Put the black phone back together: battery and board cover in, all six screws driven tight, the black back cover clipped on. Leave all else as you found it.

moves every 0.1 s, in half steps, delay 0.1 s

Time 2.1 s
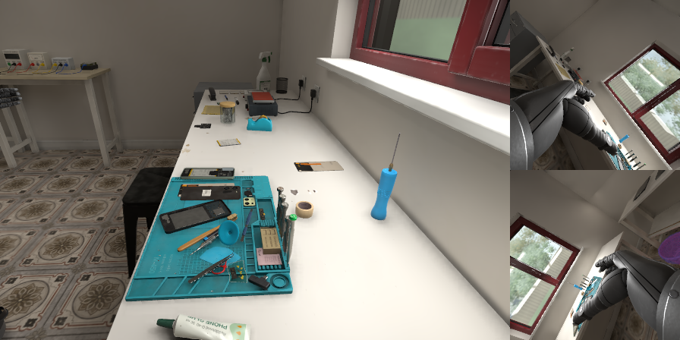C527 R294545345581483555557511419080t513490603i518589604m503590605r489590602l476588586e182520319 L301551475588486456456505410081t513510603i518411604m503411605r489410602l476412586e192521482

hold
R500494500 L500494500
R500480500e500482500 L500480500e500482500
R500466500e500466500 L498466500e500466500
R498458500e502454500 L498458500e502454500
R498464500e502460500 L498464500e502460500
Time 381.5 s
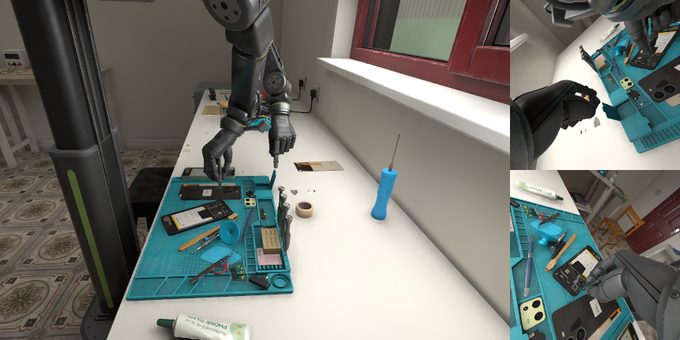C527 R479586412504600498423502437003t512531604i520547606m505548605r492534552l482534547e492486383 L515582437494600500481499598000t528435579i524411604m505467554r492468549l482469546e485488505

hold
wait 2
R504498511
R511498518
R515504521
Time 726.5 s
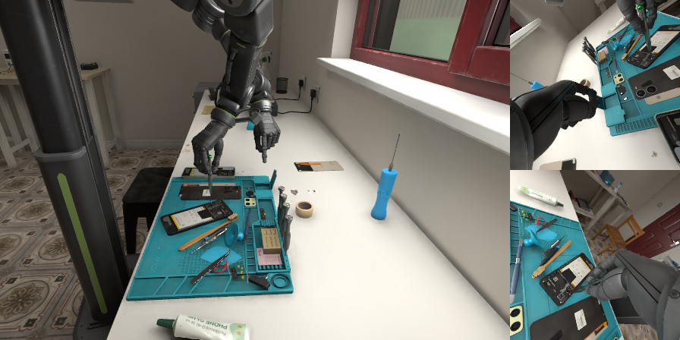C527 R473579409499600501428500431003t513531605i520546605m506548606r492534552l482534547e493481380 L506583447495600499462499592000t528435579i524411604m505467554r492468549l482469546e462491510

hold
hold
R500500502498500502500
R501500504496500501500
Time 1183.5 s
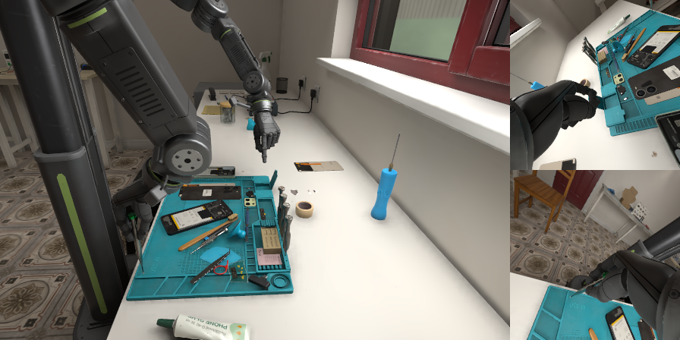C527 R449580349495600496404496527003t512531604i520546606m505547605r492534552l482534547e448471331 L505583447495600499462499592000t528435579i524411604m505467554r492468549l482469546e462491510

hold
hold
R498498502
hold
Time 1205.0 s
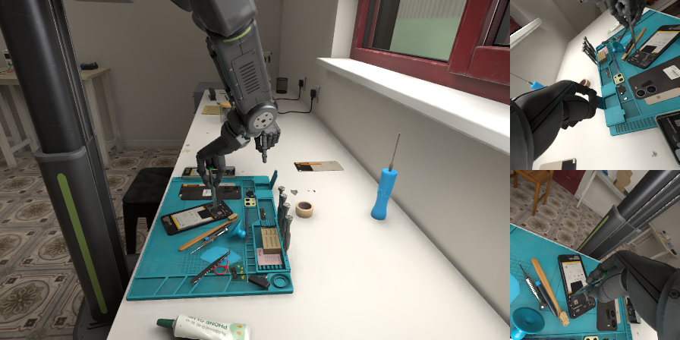C527 R476579393501600497401501514003t512531604i520545606m505547605r492535552l482534547e481476354 L506583447495600499462499592000t528435579i524411604m505467554r492468549l482469546e462491510

R500500498498386500500
R500500500498396500500
R500498502498406498500
R500498502498418498500
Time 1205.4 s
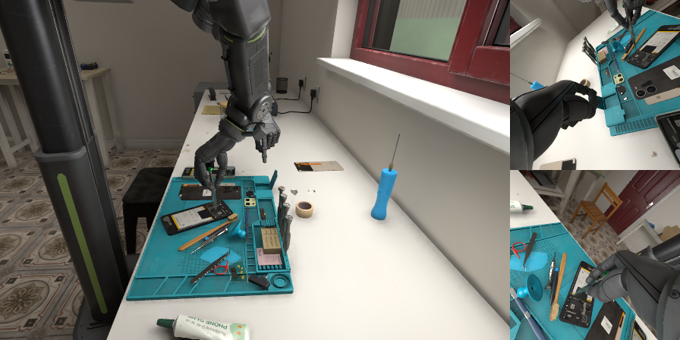C527 R477580393503600498410501456003t512531604i520545606m505547605r492535552l482534547e487477363 L506583447495600499462499592000t528435579i524411604m505467554r492468549l482469546e462491510

R498498502500426498500
R500498502500434500500
R500498502500442500500
R498500502498460500500
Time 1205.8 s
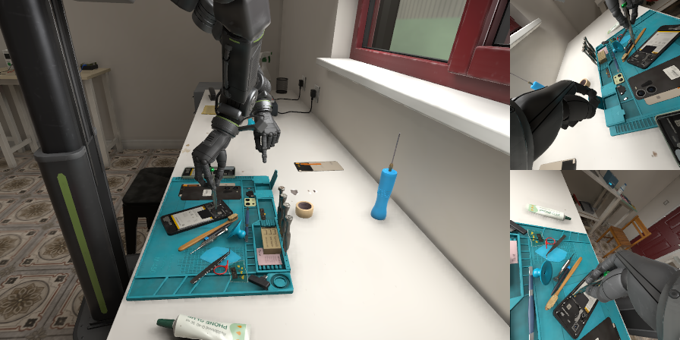C527 R477580393504600499434502425003t512531604i520545606m505547605r492535552l482534547e490477368 L506583447495600499462499592000t528435579i524411604m505467554r492468549l482469546e462491510

R498500502
hold
R498498500500498500500
hold
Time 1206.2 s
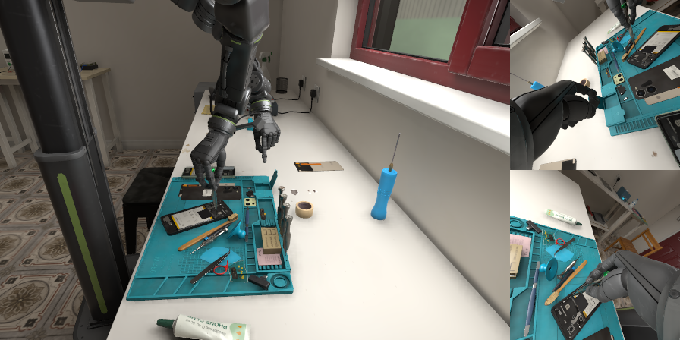C527 R477580393504600499441501419003t512531604i520545606m505547605r492535552l482534547e491478370 L506583447495600499462499592000t528435579i524411604m505467554r492468549l482469546e462491510

hold
hold
R496502501
R496504499
hold
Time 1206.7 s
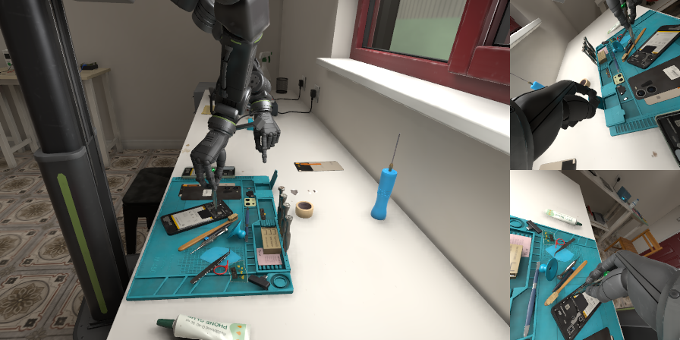C527 R477580393504600499442502419003t512531604i520545606m505547605r492535552l482534547e491478370 L506583447495600499462499592000t528435579i524411604m505467554r492468549l482469546e462491510

R496502499
R496504499
R496506499
hold
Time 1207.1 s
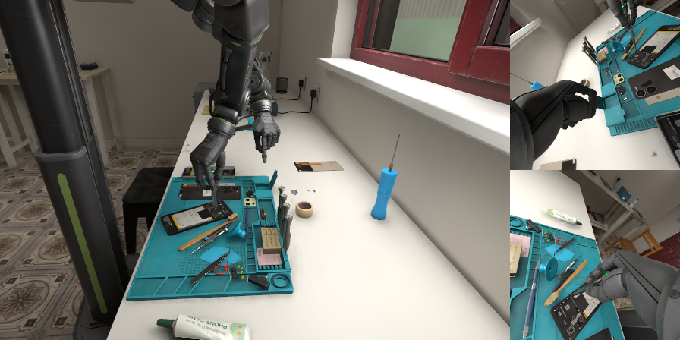C527 R477581392504600499441502419003t512531604i520545606m505547605r492535552l482534547e490478370 L506583447495600499462499592000t528435579i524411604m505467554r492468549l482469546e462491510

R498502502
hold
hold
hold
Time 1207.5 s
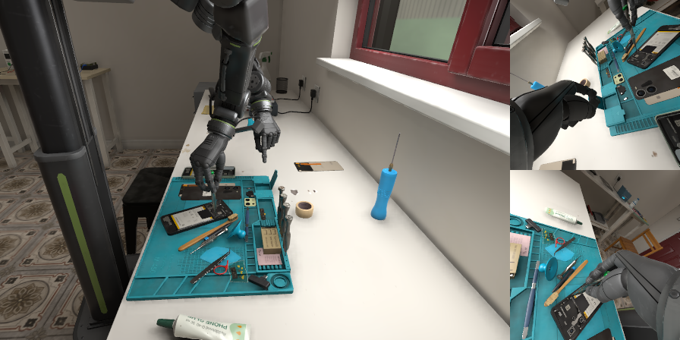C527 R477581392504600499441502419002t512531604i520545606m505547605r492535552l482534547e490479370 L506583447495600499462499592000t528435579i524411604m505467554r492468549l482469546e462491510

hold
hold
hold
hold
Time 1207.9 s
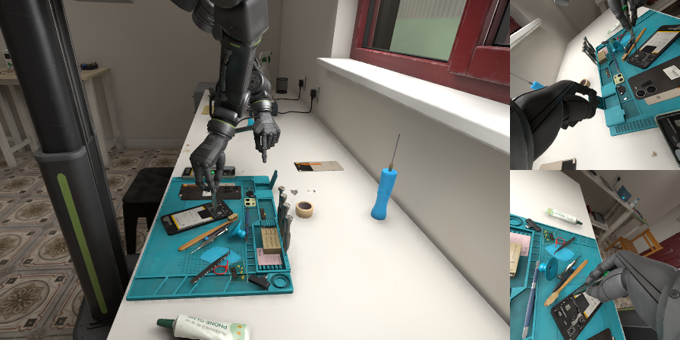C527 R477581392504600499441502419002t512531604i520545606m505547605r492535552l482534547e490479370 L505583447495600499462499592000t528435579i524411604m505467554r492468549l482469546e462491510

hold
hold
hold
R498496502
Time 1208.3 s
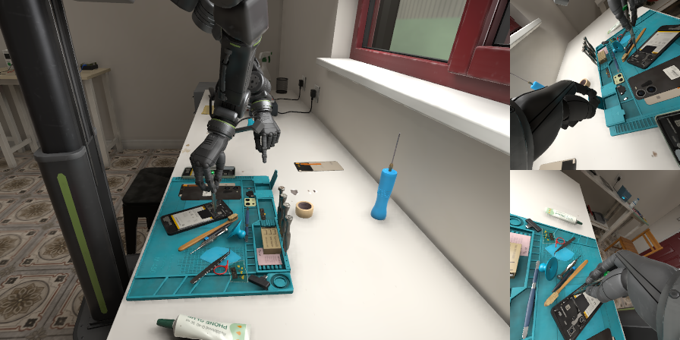C527 R477581392504600499441502419002t512531604i520545606m505547605r492535552l482534547e490479370 L505583447495600499462499592000t528435579i524411604m505467554r492468549l482469546e462491510

R498494502e505494505
R498492502
hold
R498496502
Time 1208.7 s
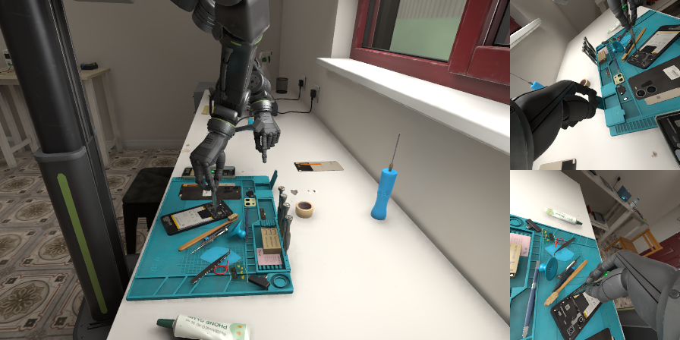C527 R477580392504600499441502419003t512531604i520545606m505547605r492535552l482534547e491478370 L506583447495600499462499592000t528435579i524411604m505467554r492468549l482469546e462491510

hold
hold
hold
hold
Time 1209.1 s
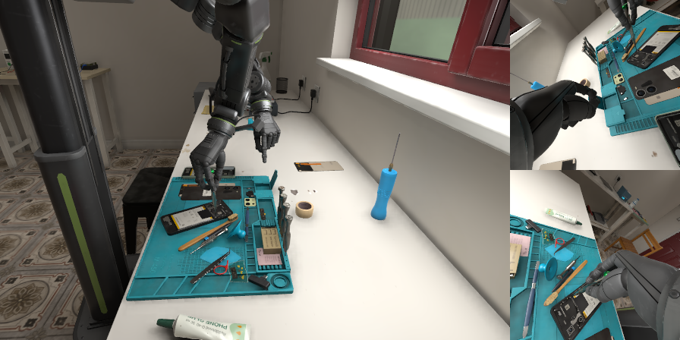C527 R477580392504600499441502419003t512531604i520545606m505547605r492535552l482534547e491478370 L506583447495600499462499592000t528435579i524411604m505467554r492468549l482469546e462491510

R498498502
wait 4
R498500500
R498502500
hold
hold
R498500502
hold
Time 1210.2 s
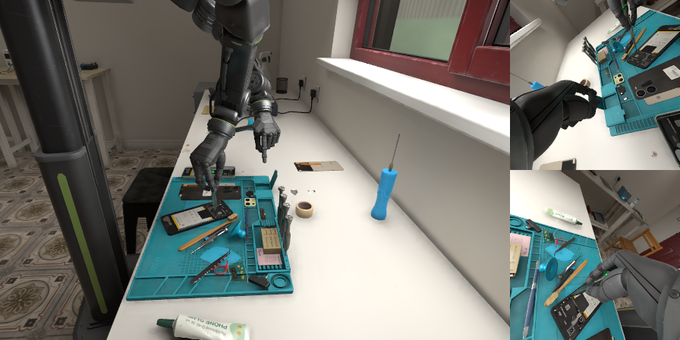C527 R477581392504600499441502419003t512531604i520545606m505547605r492535552l482534547e491478370 L506583447495600499462499592000t528435579i524411604m505467554r492468549l482469546e462491510

hold
hold
hold
hold
